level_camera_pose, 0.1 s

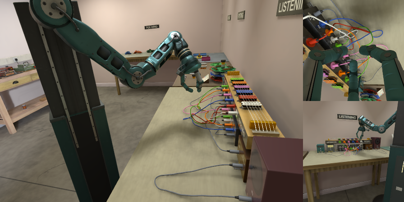R 184 281 794, 26 97 5, -37 5 93, 27, tips 0 -22 152, 19 11 152, -19 11 152. Base. Camera 505, -4 38 92, 100 10 0
R546570448526597505463505593027t500500500i500500500m500500500 B500500500

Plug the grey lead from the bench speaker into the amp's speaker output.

R544570458526597505461506592028
